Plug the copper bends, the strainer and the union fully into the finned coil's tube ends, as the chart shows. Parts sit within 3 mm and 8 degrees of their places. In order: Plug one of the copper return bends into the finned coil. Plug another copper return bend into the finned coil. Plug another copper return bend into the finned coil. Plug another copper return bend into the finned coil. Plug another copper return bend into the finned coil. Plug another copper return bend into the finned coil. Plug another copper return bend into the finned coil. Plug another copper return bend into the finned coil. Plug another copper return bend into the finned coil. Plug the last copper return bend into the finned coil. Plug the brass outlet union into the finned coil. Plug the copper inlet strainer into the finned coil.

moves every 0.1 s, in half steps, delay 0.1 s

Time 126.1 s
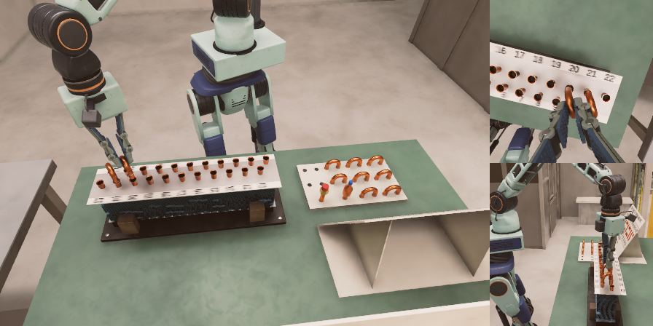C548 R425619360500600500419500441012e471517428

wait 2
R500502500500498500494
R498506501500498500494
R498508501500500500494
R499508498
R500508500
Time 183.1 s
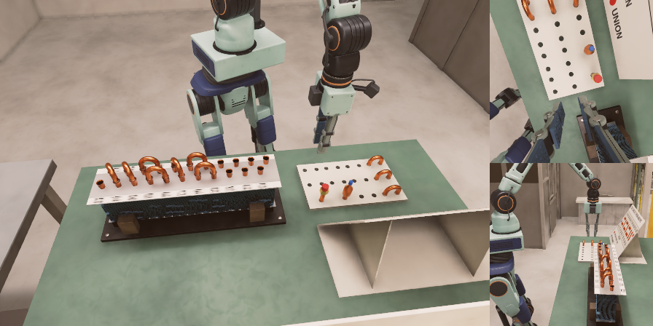C548 R550637389500600500511500401027e521508448

R594538535
R594538534
R595540533500500500500
R596540535e553538500
R596540535
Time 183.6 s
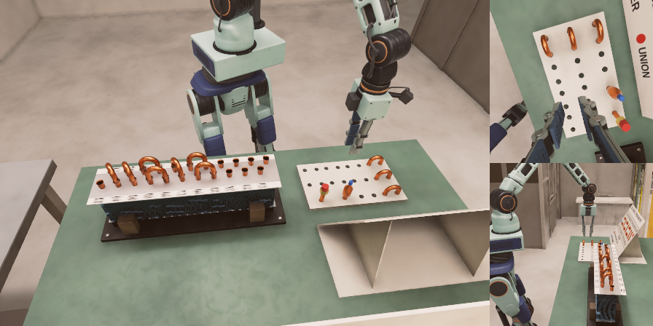C548 R574647397499600500511500401027e534516449

R594538534
R588540531
R576540525
R549536516
R525530510
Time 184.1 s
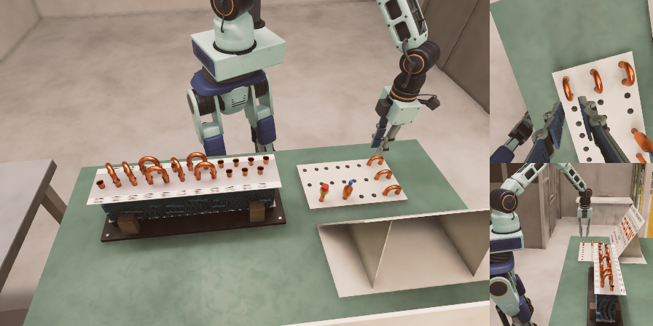C548 R597658405499600500511500401027e548528450

R510516503
hold
hold
hold
R500508500
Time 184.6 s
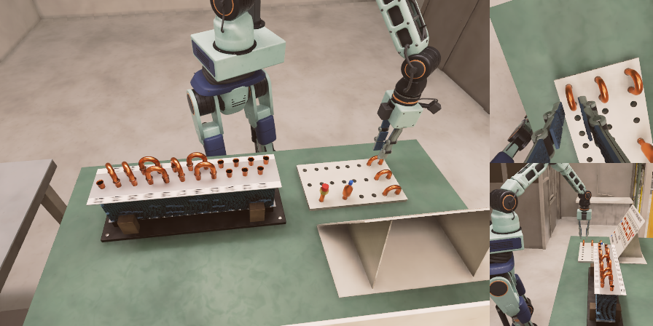C548 R599660406500600500511500401027e551531450

R502514499
R502520499
R500522500
R500522500
R500516500500500500484
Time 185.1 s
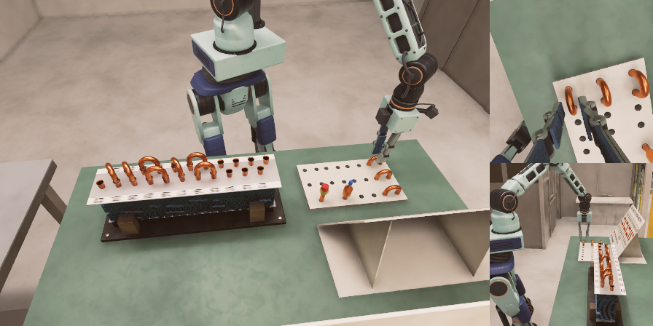C548 R599665406500600500511500401027e552534449

R501510502
R500506500
hold
R500502500500500500497
hold
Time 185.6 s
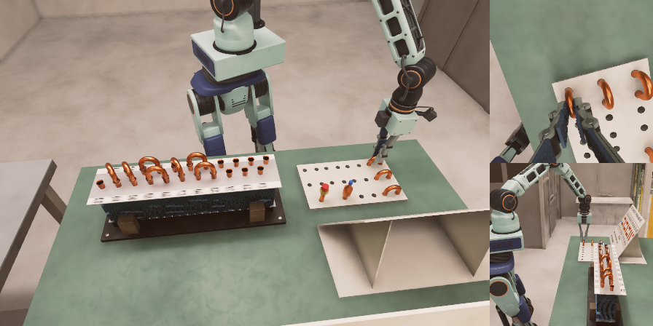C548 R599667406500600500511500401012e553535449

hold
R500492500
R498478501
R493456498
R483442494
R458440484
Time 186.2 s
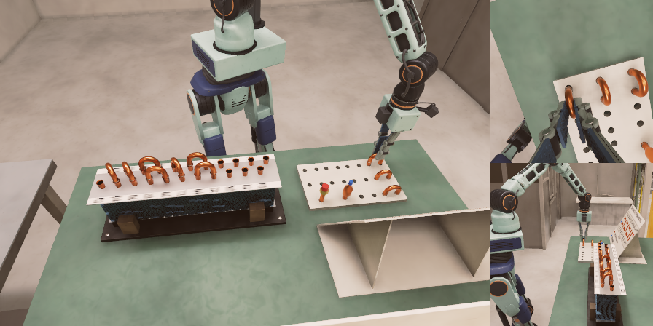C548 R598660406500600500511500401012e550530450

R431442474500504500500
R412444471500512500500
R407446468500520500500
R407450468503526501500
R406450466503530501500
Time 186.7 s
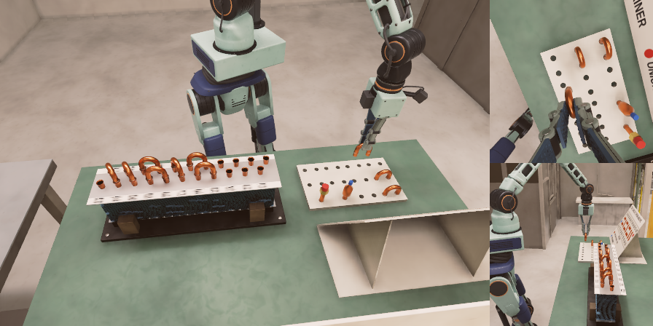C548 R580646400501600499503499400012e538517451

R406448466501530502500
R405448469501530502500e446464505
R408450470501532502500e448470504
R406448466501532502500
R408448466501530502500
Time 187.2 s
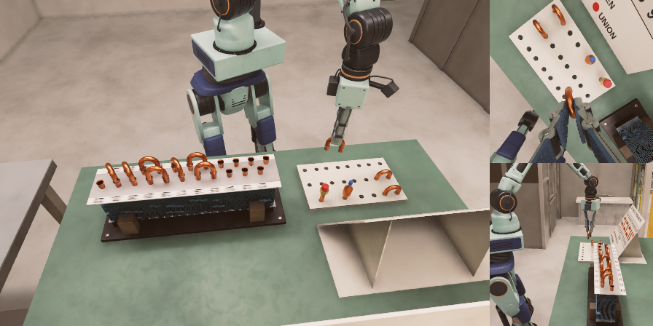C548 R554632391501600500474500403012e523507452

R409450468501530502500
R407452468501530502500
R405452467501530502500
R404458465500530500500
R402468466500532500500
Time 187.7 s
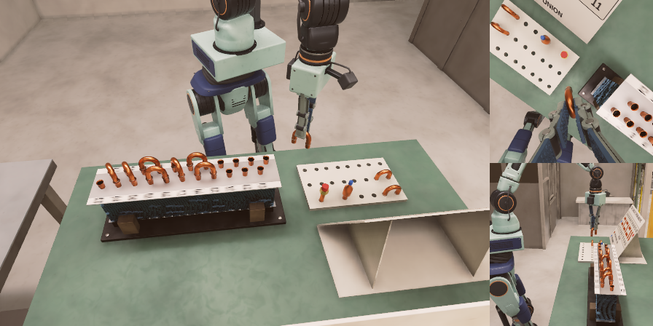C548 R525617381500600500445500417012e510501454

R399472465501532502500
R397474464501530502500
R397476464501528502500
R401478464500524500500
R411486467498516501500
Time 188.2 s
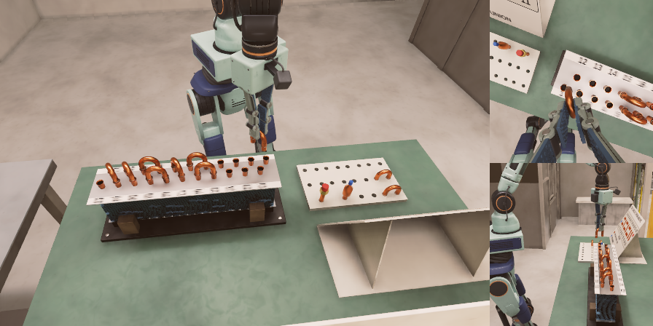C548 R500610372500600500425501434012e504501451

R424498473499510503500
R449524483
R473546491
R490548495
R497538499
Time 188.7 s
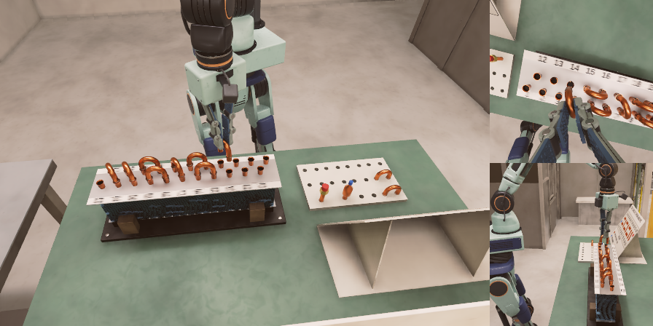C548 R482613366500600500419500441012e501505443

R500522500
hold
hold
hold
R500500500500500500494
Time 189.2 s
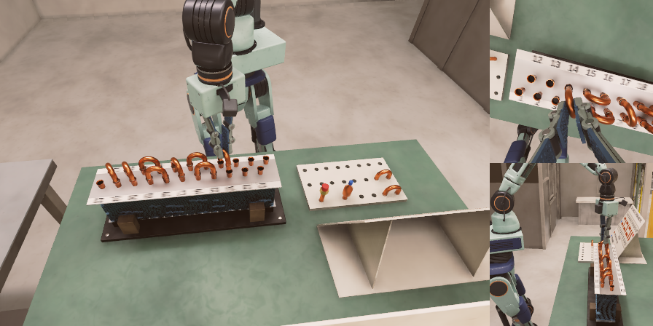C548 R482618366500600500420500441012e501506440

R501504502500500500494
R501510502500500500494
R501512502
R501510502
R500510500
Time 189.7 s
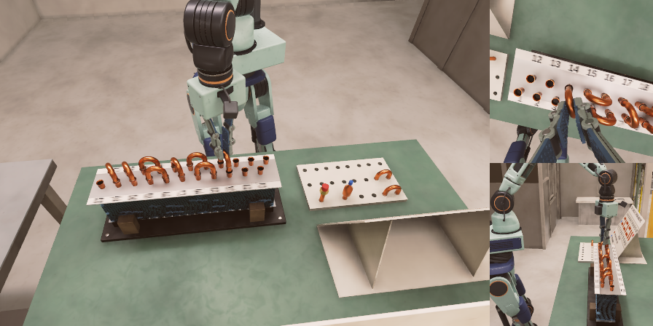C548 R482620366500600500420500441011e502507440

R500510500
R500512500
R500512500
R500510500
R500510500
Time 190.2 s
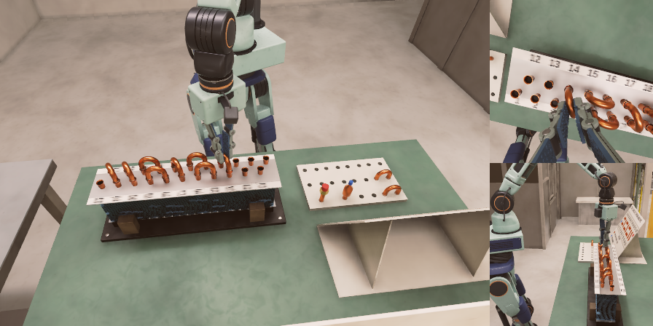C548 R482623366500600500420500441011e502507439

R500508500
hold
hold
R500502500
R500500500500500500514
R500500500500500500509
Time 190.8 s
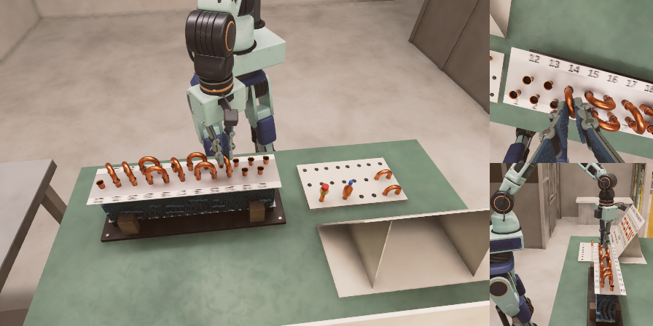C548 R482624366500600500420500441011e502508438

hold
hold
R500496500
R500484500
R502470499
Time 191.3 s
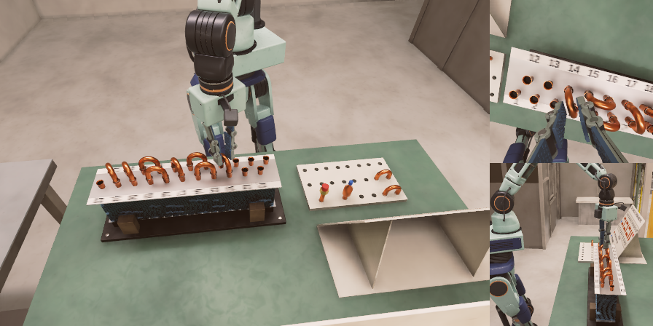C548 R482623366500600500420500441021e502507439

R509460501
R520458503500500500506
R542474510500496500500
R565500514500492500500
R585518517502486499500
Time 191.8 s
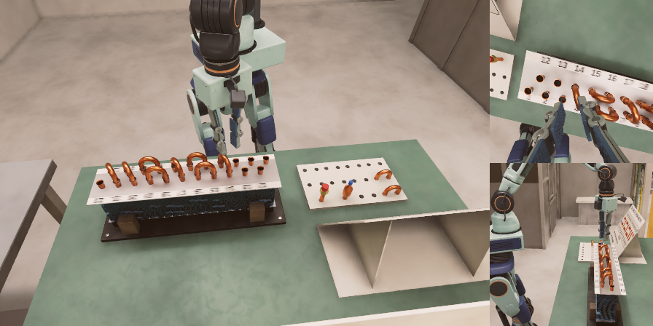C548 R487615367500600500420500440027e503504444

R597526520500480500500
R600532523500474500500
R600532523500470500500
R598534521500470500500
R599534521500470500500
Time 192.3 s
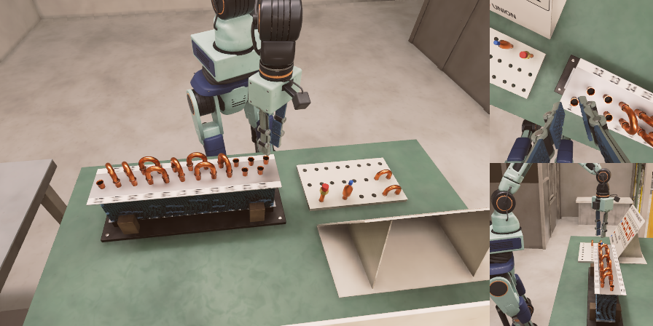C548 R513622373500600500434500425027e511505447

R600536523501470497500
R598538521499470498500
R598540521499470498500e533520492
R598538521500470500500e534524489
R597538520500470500500
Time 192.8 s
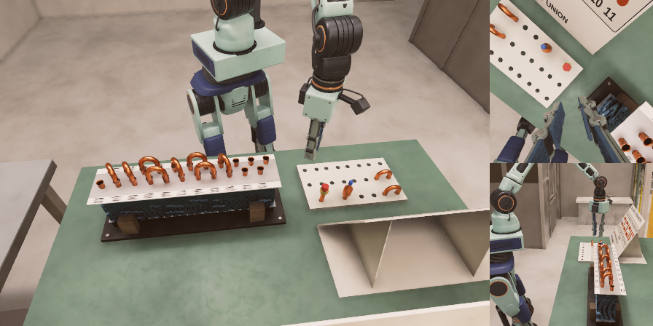C548 R543633379500600500461500408027e523511446

R597540520499472498500
R597540520499470498500
R598540521499470498500
R599540521499470498500
R597538520499470498500
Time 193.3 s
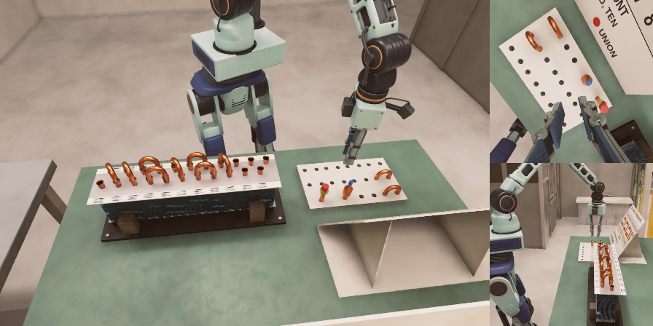C548 R570644385499600500489500401027e536521444

R598538521499472498500
R595540520499478498500
R588542519499484498500
R574540515499490498500
R550536509
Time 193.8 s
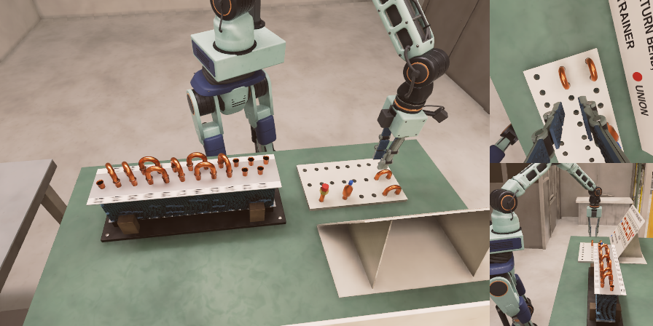C548 R595656390499600500510500401027e549536443

R527528505
R509516501
hold
R500500500
R500500500500500500500
